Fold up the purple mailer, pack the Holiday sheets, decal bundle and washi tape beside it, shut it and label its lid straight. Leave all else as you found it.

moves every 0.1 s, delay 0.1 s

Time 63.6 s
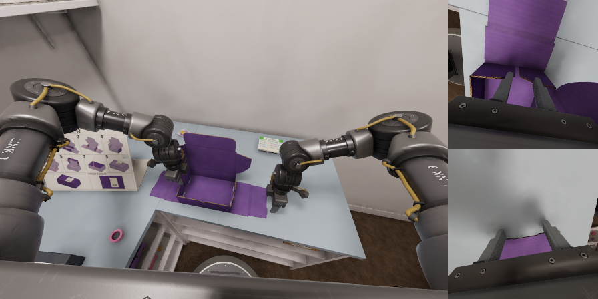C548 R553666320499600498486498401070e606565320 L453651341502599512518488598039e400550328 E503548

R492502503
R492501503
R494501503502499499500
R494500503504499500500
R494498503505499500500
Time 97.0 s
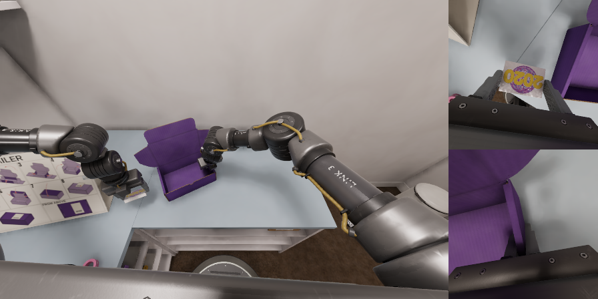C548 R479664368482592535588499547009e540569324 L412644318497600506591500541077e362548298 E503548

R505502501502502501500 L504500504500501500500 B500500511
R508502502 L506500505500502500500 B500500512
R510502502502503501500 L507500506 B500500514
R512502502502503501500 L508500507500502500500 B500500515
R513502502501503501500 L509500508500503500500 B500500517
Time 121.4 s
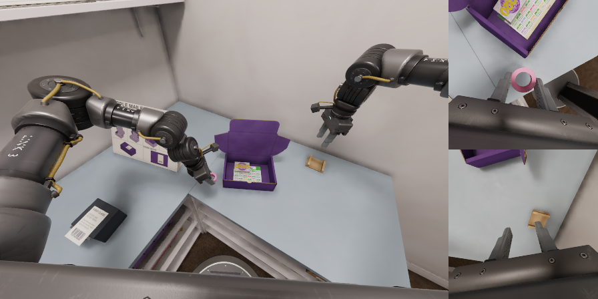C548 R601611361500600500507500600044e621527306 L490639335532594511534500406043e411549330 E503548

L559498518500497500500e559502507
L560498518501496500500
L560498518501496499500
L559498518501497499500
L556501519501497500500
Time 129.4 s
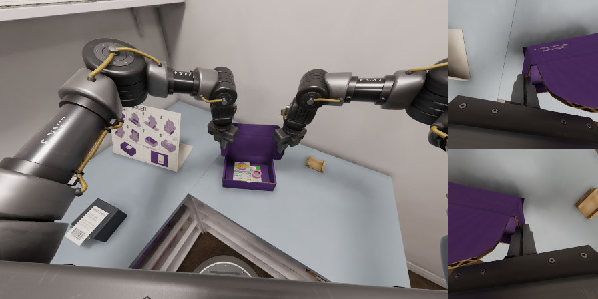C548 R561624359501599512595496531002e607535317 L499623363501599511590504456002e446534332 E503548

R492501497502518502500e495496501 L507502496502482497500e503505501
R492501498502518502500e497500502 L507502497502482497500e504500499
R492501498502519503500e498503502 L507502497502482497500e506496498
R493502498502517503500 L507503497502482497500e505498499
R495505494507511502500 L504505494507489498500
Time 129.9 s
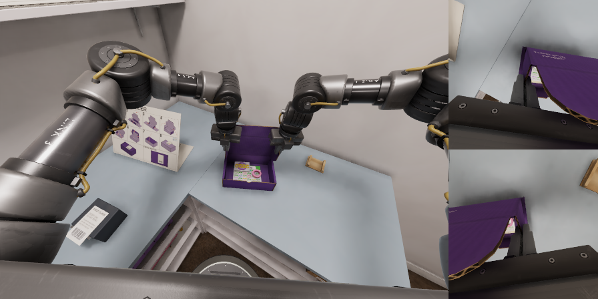C548 R557624357501599515600499497002e605534318 L503624361501599515599501488002e448535331 E503548

R497508490512504500500 L501509490513496498500
R498509487515500499500 L499511487515500498500
R499510487515500499500 L499511487515500499500
R499511488515500499500 L499512488515500499500
R499512489515500499500 L499513489515500499500
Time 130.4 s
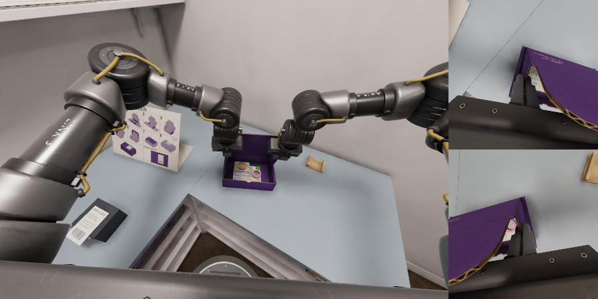C548 R556628353503594535599502487002e608538317 L504628357503594535600498498002e448536332 E503548

R499512490515500498500 L499513490515500499500
R499512491514500499518 L499512491514500499500e525505496
R499508494 L499508494509500499500e519500496
R499503497503500500500
L500501499
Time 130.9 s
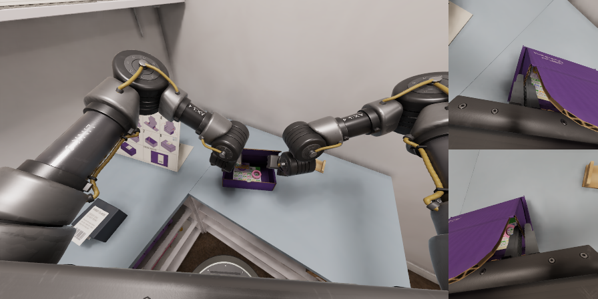C548 R555633348504582557599503488015e603544320 L503633352504582557600497497002e457538331 E503548

R500498499e498494500
R500490493e492477500
R499480486e486466500
R498474482e488468499
R499476482499500501500e500478496
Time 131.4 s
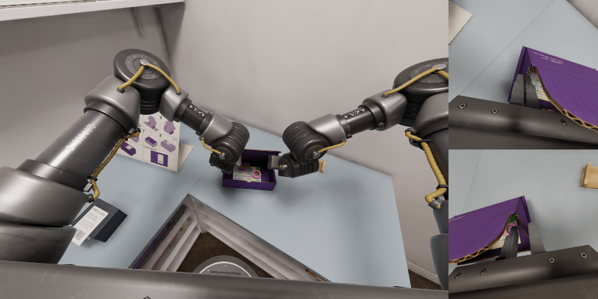C548 R555629345504582558599504488020e599536321 L503633352504582557600497498002e457538330 E503548

R505485487496502512500
R510495492493504524500
R515499495491505530500
R516498496490505532524 L502500500500500501500
R514495497490505532500
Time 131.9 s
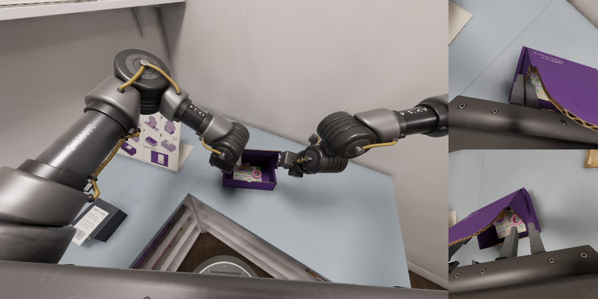C548 R558623339484585551594528482020e625539306 L503633352504582557600497497002e457538330 E503548

R511493498489504531500
R511491499488504531500
R512490501487504531500e528516452
R513489503487503531500e519510464
R513488504486503530500e512510473
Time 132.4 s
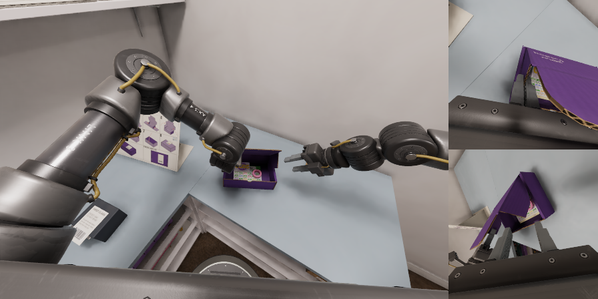C548 R564619338444575536566566464044e651552276 L503633352504582557600498497002e457538331 E503548

R511487505484502529500 L500501500500500499500
R509486506483501529500
R505487507483500529500
R500489507483500528500
R493491507482499527500
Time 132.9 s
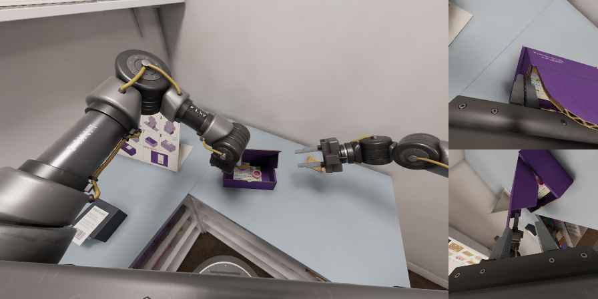C548 R569613340413545521526577442044e654559268 L503633352504582557600498497002e457538331 E503548

R487492507482498527500
R482493507481497527500
R482494507482496526500
R488496504489497517500
hold
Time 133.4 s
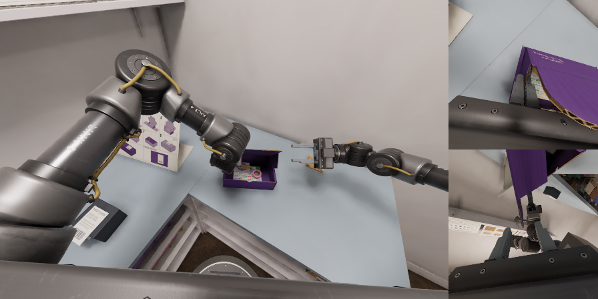C548 R563609344401506508496559419044e649573275 L503633352504582557600498497002e457538330 E503548

hold
hold
hold
hold
R499500501
R498500501
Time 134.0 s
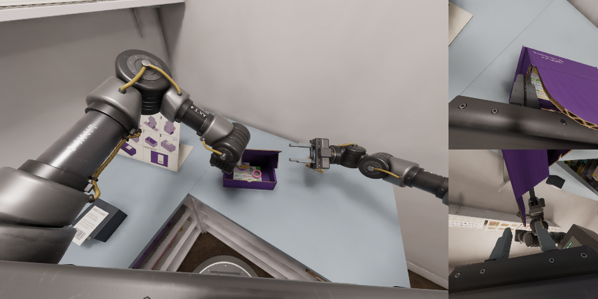C548 R562608344400500507494556417044e648576276 L503633352504582557600498497002e457538330 E503548

hold
hold
hold
R485500502500500500476
R472501503501499500500
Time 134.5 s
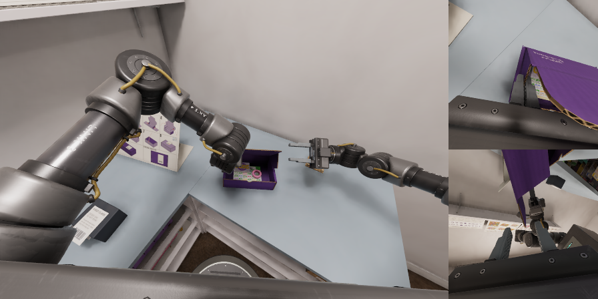C548 R561608344400500508494556417044e648577277 L503633352504582557600498497002e457538330 E503548

R468501503502499500500
R476501502502500500461
R487500501
R496500500500500500500
R499500500
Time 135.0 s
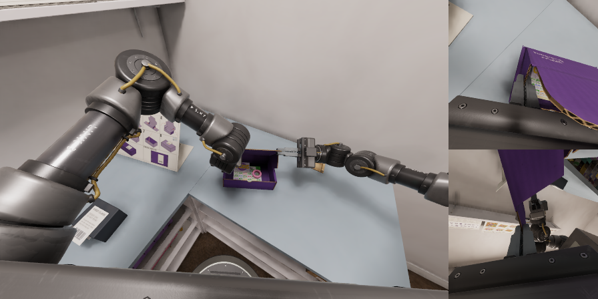C548 R550609345400499507494557418002e644579281 L503633352504582557600497497002e457538331 E503548

L500500500500500500518
hold
hold
hold
L500498499
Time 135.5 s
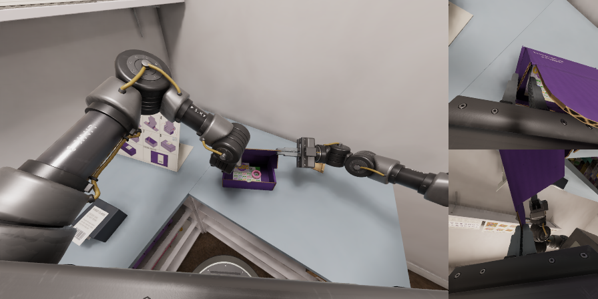C548 R550609345400499507494557418002e644579281 L503633352504582557600497497020e457538330 E503548

L500490493e503487497
L500480486e509471492
L499474482e511466489
L498475483499498499500e504472491
Re500496502 L490484488494490491500e480485500
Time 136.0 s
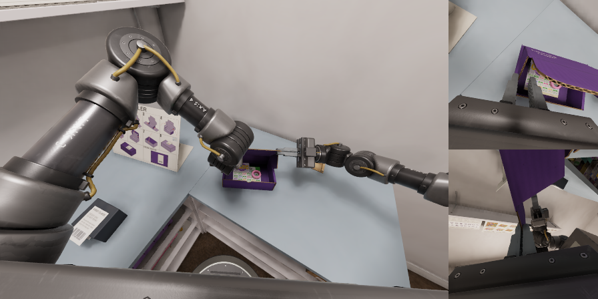C548 R550609345400499507494557418002e644579282 L503625346504582558600497497020e460529328 E503548

L482494494489482483500
L476499498485478480500
L476501500484477480540
L480502502484476481540
L483504504483475483540
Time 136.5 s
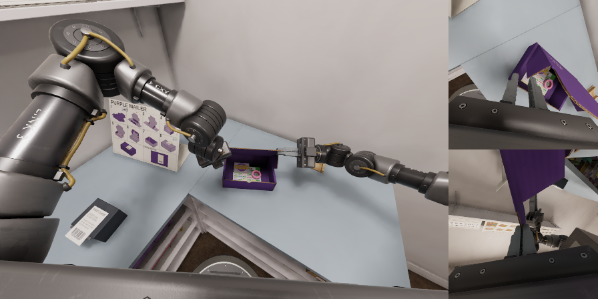C548 R550608345400499507494557418002e644578282 L494622344513590542590472533027e439527330 E503548

L486506508482475484540
L489508512482475484540
L491511515482475485540e466521498
L493512516482475487533
L493512516481475489500
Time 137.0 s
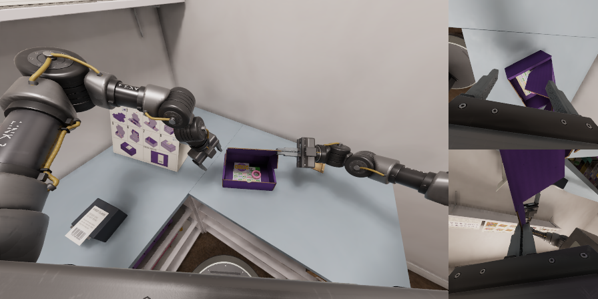C548 R550609345400499507494557418002e644578282 L488627349525595521556468577099e416537330 E503548

L494512517479474490500
L497515517479475491500
R500501499501500499500 L503519516480476492500
R500505495507500499500 L517526510485482494500
R500509491515500498500 L530531505491490497500
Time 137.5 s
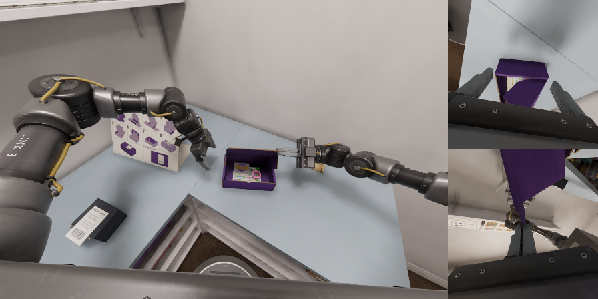C548 R550609345400499507494559419002e644578282 L487635357536593500512495599110e410549330 E503548

R500512488519500498500 L533530500496496499500
R500513488519500498500 L529525499
R500514488519500498500 L517519499e517511502
R499515488520500498500 L506515499e507507500
R499518487520500498500 L501512500e503507500
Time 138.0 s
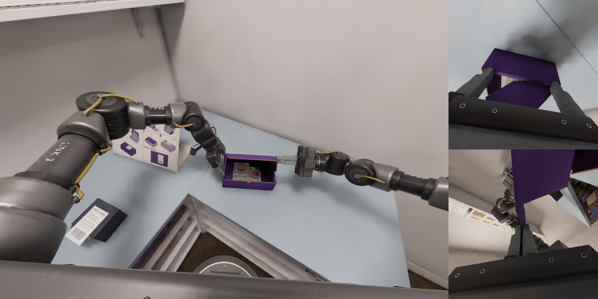C548 R549614339400499506496581442002e645579280 L500648357537593497507501600110e422560333 E503548

R499520487521500498500 L501512500e502509499
R499521487521500498500 L501513500e504508500
R499522488520500498500 L500513500e503505500
R499523489520500498500 Le503505500
R499523490520500498500
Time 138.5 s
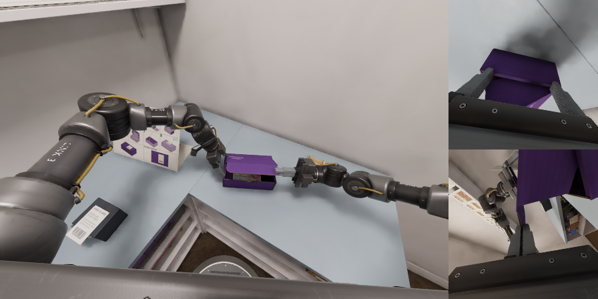C548 R549624332400500506498596473002e645582279 L500648358538592497507500600110e423561334 E503548

R499526491520500498500
R499527492520500498500
R499527493520500499500
R499526494520500499500
R500519498520500498500
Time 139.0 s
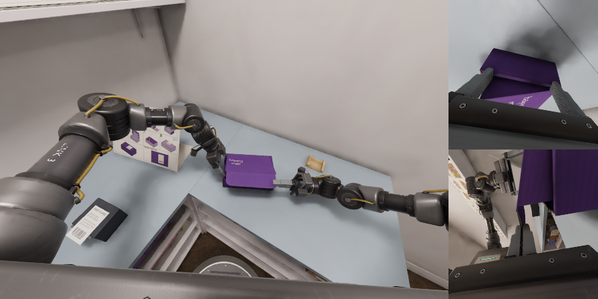C548 R549638327400500506500600508002e643587280 L500648358539592497507500600110e423561334 E503548

R500510502520500498500
R500502505520500498500
R500498507520500499500
R501496509521500499500
R501495510521500499500
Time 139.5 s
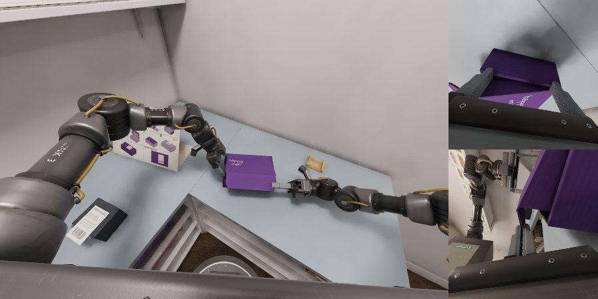C548 R549641328400500507502591541002e641590281 L500648358539592497507500600110e423561334 E503548

R501496511520500498500
R501497511520500498500
R501498512520500499500e496496509
R501498512520500499500
R501498512520500498500
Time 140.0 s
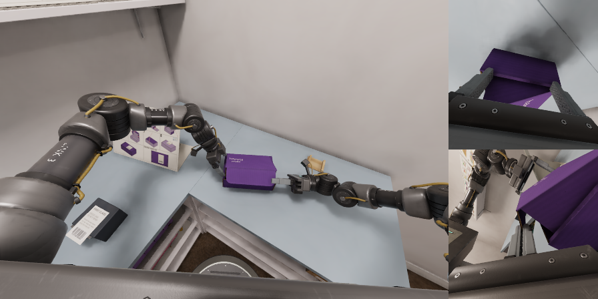C548 R549639332400500506504571570002e639588285 L500648358539592497507500600110e423561334 E503548

R501499512519500498500
R501499512519500499500
R500499511517500499500
R500498506504500500500
R500498500490500501518
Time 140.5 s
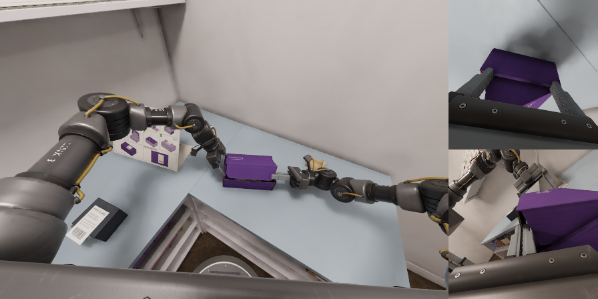C548 R550637337400500506505546589002e637587288 L500648358539592497507500600110e423561334 E503548

R499497496482500501500
R499497496481500501500
R500497496480500501500
R503497497481500502500
R518499498488500501500
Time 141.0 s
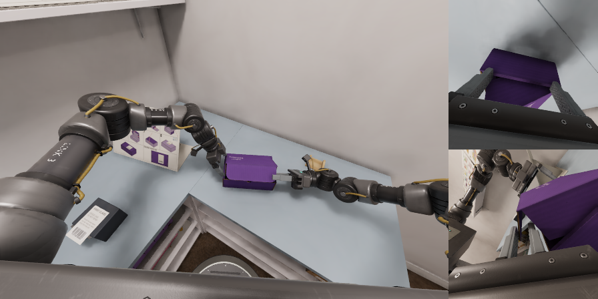C548 R549635334400500506504571571020e639586286 L500648358539592497507500600110e423561334 E503548

R532497499497500499500
R530485504508501491500
R516471509516502483538e519442497
R499461515520501478500e515438499
R490461518520500477500e509447499
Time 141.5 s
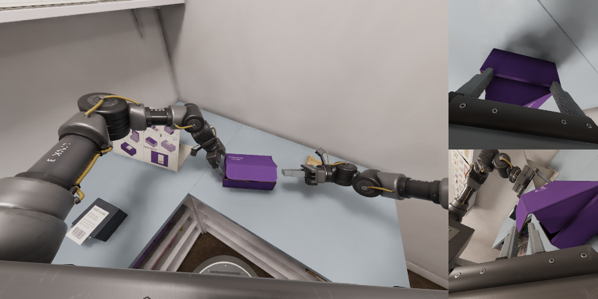C548 R559626336401514510516563576020e646573282 L500648359538592497507500600110e422561334 E503548

R487462520520498476500e503452503
R485464520520497476500
R478471518519496475500
R469481514519495475500
R461493511518494475500
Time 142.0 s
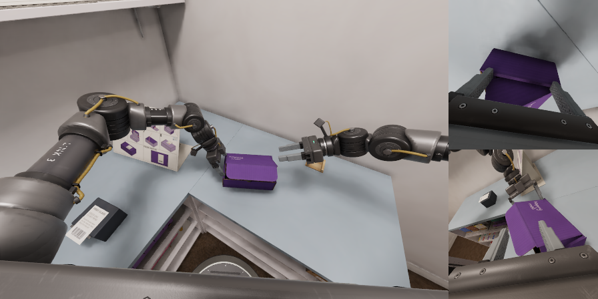C548 R550608344415549517531522593058e647549284 L500648359539592497507500600110e423561334 E503548

R456502509517493475500
R453505508516492475500e450464547
R454505508515491475500e438461547
R454508507514490475500e428461545
R458511506513491476500
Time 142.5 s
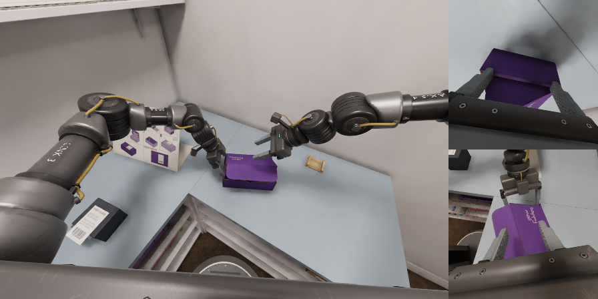C548 R528609347439575526518481597058e625531305 L500648358539592497507500600110e423561334 E503548

R473509505508494484500
hold
hold
R503501502500500501500
hold
